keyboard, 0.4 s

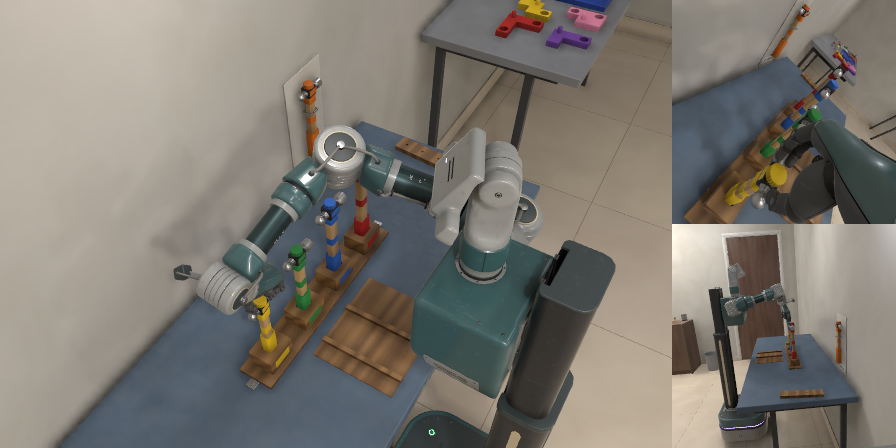R -201 1061 751, 1 100 4, 37 -4 93, 35, tips 15 22 125, 24 72 125, 6 72 125, -10 40 66, -22 39 60. Base. Camera 1304, -3 74 67, 100 4 0

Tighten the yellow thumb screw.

> a2 f2 w1 x17 thumb 0 5 0 index 0 -10 0 middle 0 -10 -1 little 1 0 0
